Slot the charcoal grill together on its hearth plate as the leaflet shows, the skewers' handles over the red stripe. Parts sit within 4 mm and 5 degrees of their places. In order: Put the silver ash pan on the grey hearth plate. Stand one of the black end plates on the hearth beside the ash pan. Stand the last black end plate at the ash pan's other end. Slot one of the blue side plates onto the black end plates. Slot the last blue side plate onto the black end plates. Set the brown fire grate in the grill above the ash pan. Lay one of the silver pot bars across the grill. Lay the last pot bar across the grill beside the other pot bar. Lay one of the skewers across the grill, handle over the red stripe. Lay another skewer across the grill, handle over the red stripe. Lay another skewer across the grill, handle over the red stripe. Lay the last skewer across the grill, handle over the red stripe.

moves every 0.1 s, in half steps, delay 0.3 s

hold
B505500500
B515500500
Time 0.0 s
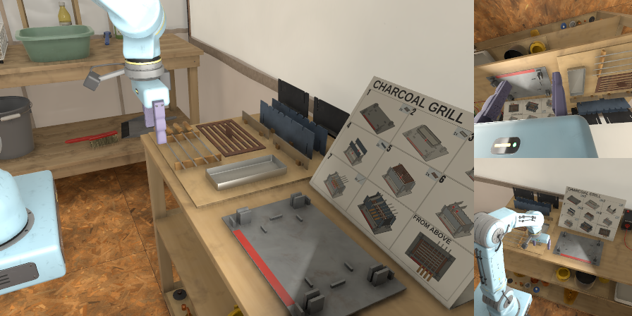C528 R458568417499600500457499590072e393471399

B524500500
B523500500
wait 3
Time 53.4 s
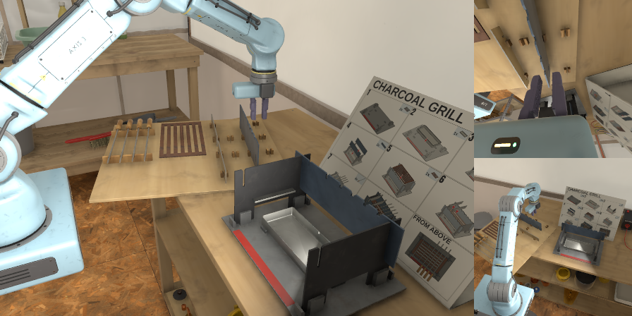C528 R514591489500600500598500518018e448511452

R493514520
R498506506
R498502502
hold
hold
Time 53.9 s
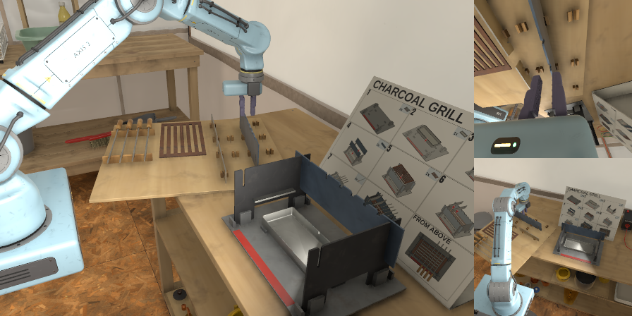C528 R509596501500600500599500514018e446516458

R500510500
R500524500
R500536502
R500538502
R498538500
R498536500
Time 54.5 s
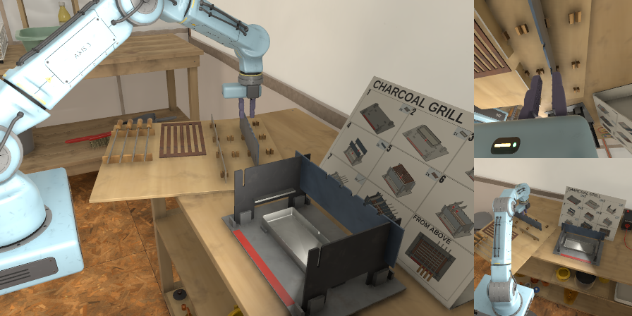C528 R509599501499600500599501515018e447518459

R498524500
R496514500e506502496
hold
hold
hold
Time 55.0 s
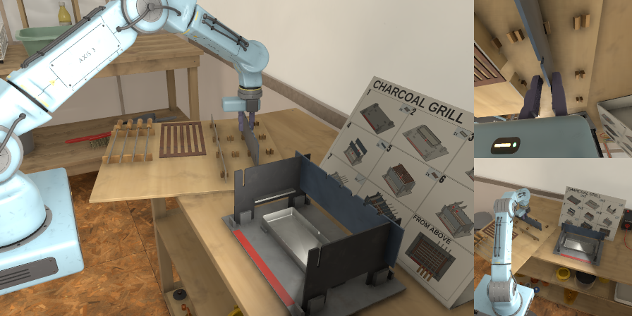C528 R508608502500600500599500515018e449520460

R502500500500500500482
hold
hold
hold
R500494500
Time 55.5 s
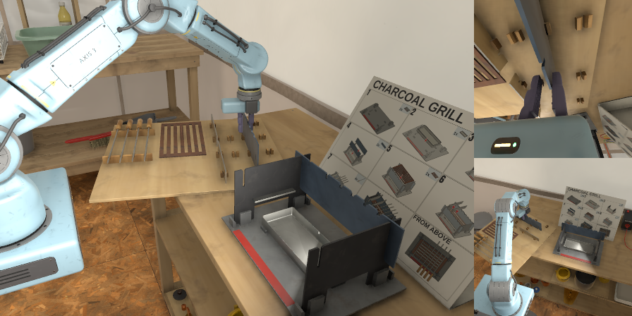C528 R508608502499600500599500515010e449521459

R500482498
R500460494500498500500
R501434486
R503420464500498500500
R505424434500496500500
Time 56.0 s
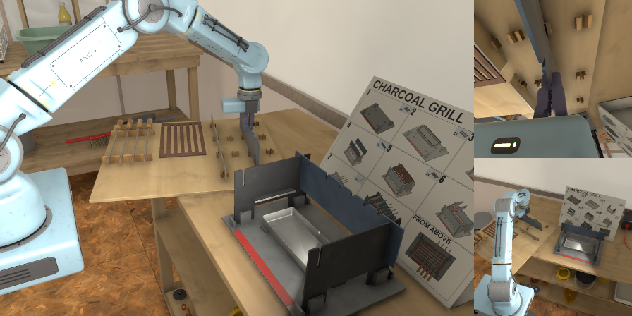C528 R508606501499600500599501515003e448519458

R508432410500494500500
R509438404500494500500
R507442404500492500500
R507442400500492500500
R509444398500494500500
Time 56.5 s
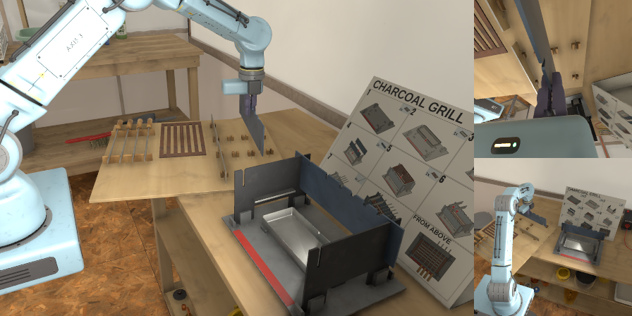C528 R509588486499600501598501519003e444504446

R509448396498494500500
R507458394498492500500
R508474392500492500500
R510486388500494500500
R510490386500494500500
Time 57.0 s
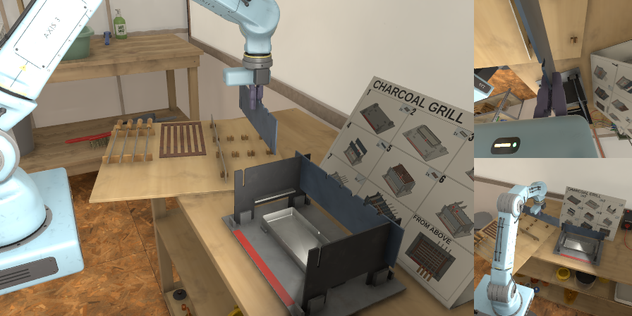C528 R511573456500600500596500527003e440492430

R510490388500492500500
R510490388500492500500
R510492388500494500500
R510492388498494500500
R510490386498492500500
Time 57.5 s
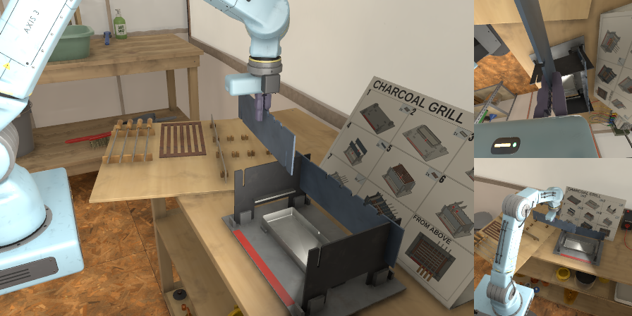C528 R514571425500600501594500534003e440487416

R508490390500492500500
R508494392500494500500e512502449
R509498400500494500500e513506451
R507506424500494500500
R503514454
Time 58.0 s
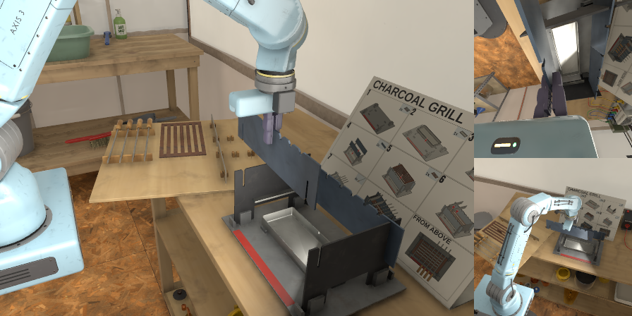C528 R516570395500600501591500541003e441487402

R502514478
hold
hold
hold
R500496500
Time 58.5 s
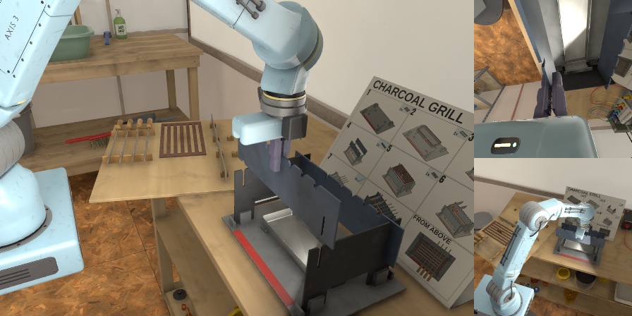C528 R517573383500600501590500543003e444489397

hold
R498504500
R498512500498498500500
R500516502
R500518502
R498522500
R498524500
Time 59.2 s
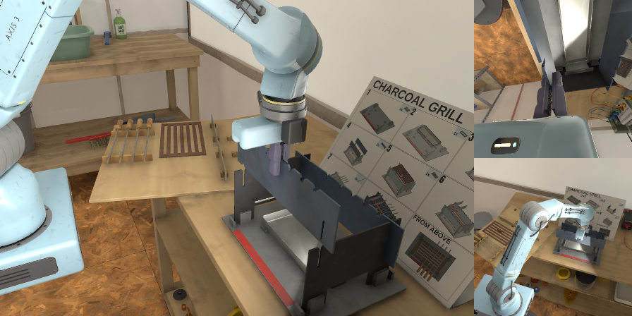C528 R517575383500600500590500544003e445489397

R500534500
R500544500
R500548500
R498544500
R498542500
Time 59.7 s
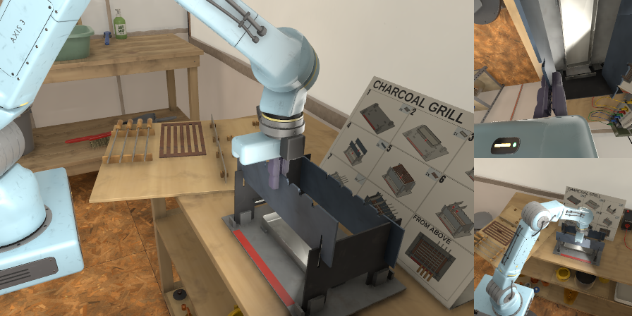C528 R517585383500600500590500544003e448492397

R500534500
R500522500
R498510500
R498502500502500502500
hold
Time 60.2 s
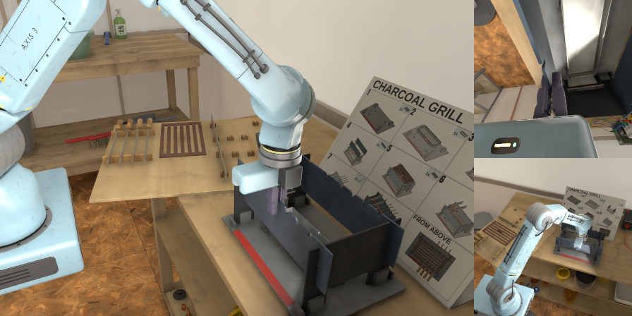C528 R517595383500600500590500543003e453496397

hold
hold
R498502500502500500512
hold
hold
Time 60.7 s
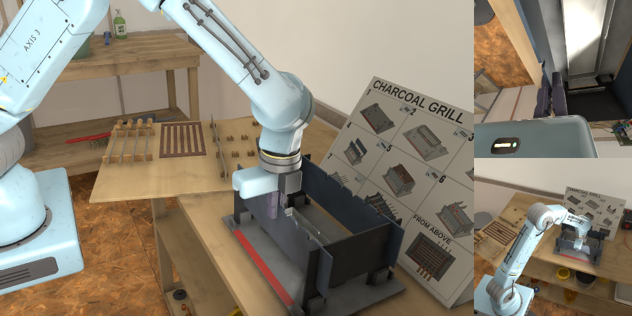C528 R517596383500600500590500543003e453496397

hold
R500492500
R502474500
R499450510
R490430525500502500500
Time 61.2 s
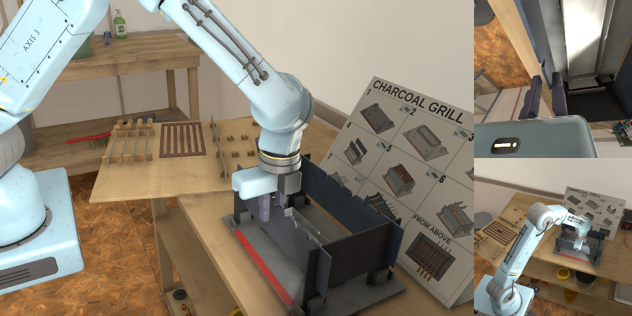C528 R517596383500600501590500543018e453496397

R478440551500504500500
R465474578500506500500
R457502595500506502500
R455510599500506500500
R455512597500506500500
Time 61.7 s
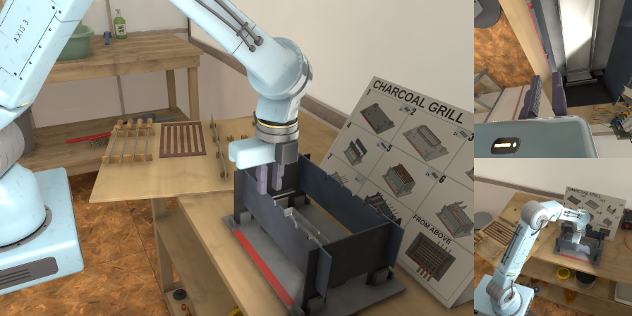C528 R514583391500600501591500542018e444489403

R455512597500506500500
R457514597500506500500
R455514597500506500500
R455516597500506500500e481496537
R455518597500506500500
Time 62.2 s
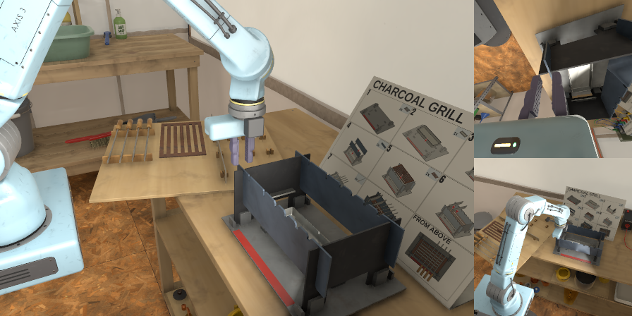C528 R502586418500600500593500536018e436485415

R457518597500506500500
R457518597500506502500
R455518597502506502500
R455520597502506500500
R455520597500506500500
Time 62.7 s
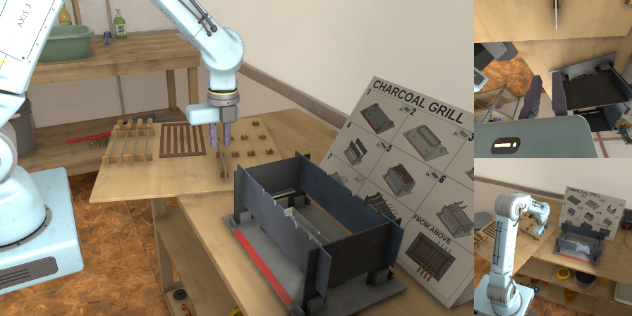C528 R490590445500600499595500530018e432486427

R455520597500506500500
R455518597502506500500
R455518595502506500500
R457518595500506500500
R457518597500506500500
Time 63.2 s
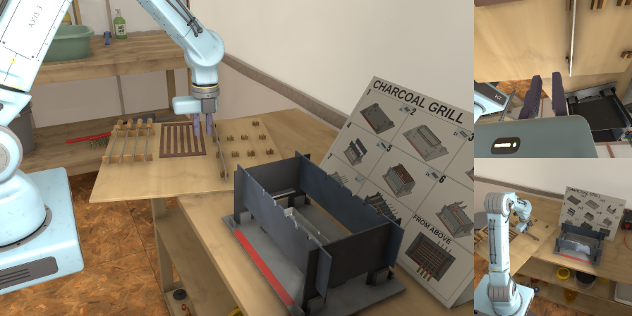C528 R476596474499600500597501524018e427489442

R455520599500506500500
R455520593500506500500
R458520591502506500500e483532549
R462522584502504498500e487532545
R472524562500504500500
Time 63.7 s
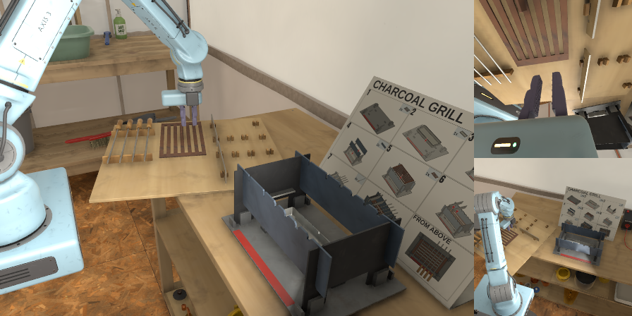C528 R465601500499600499598501518018e421497458

R481522541500502500500
R493516520
hold
R500502500
hold
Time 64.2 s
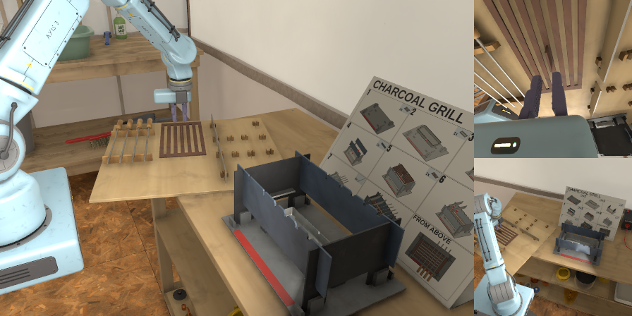C528 R458607515499600499599501515018e419504467

hold
R500512500
R500526500502502500500
R500538500
R498538500
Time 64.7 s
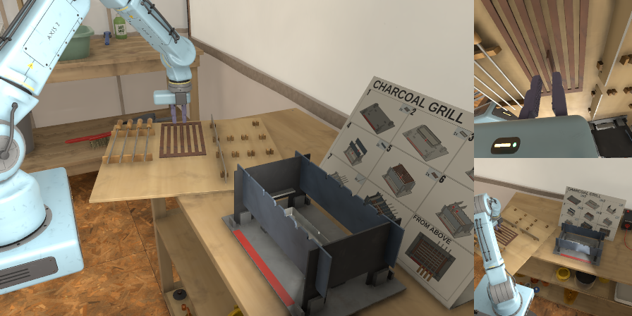C528 R458609515499600500599501515018e419504467

R496530500
R496518500
R498508500
hold
hold
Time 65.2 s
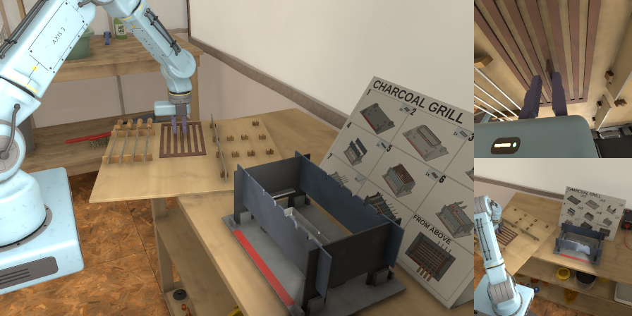C528 R457616515499600501599501514018e421508470

R500500500500500500482
hold
hold
hold
hold
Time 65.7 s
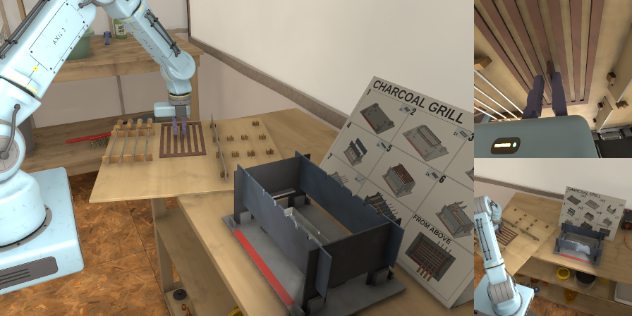C528 R457617515499600501599501514004e421508470

hold
R500494500
R500482500
R502460494
R509436487
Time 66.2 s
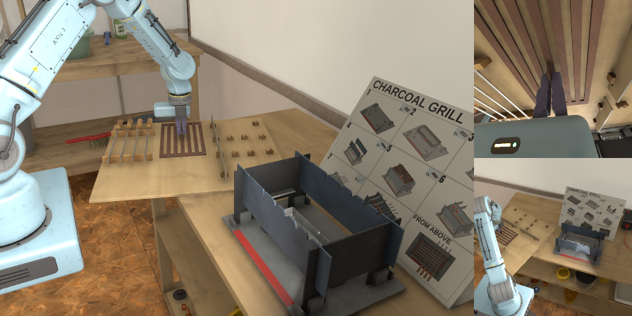C528 R457617515499600500599501514003e421508470

R522426465500498500500
R541438437500494500500
R554450416500494500500
R557460408500494500500
R557462408500494500500
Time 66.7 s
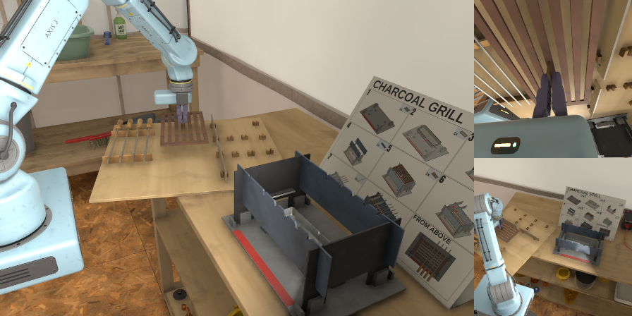C528 R462603507499600501599501517003e420499461

R557462408498494500500
R555462408498494500500
R555462408500494500500
R554464410500496500500
R556464410500496500500e522484443
